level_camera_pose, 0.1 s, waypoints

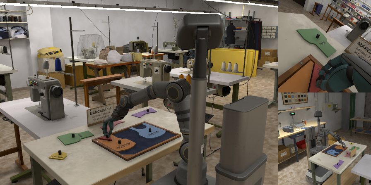R -173 553 1261, -11 97 -20, -76 5 65, 7, tips 12 30 104, 19 51 104, 3 49 103. Base. Camera 1428, 0 25 97, 100 1 0
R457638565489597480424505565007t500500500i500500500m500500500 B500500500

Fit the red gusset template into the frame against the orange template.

R457640565489597479424505565000t500507498i499498500m500496498 B500499500
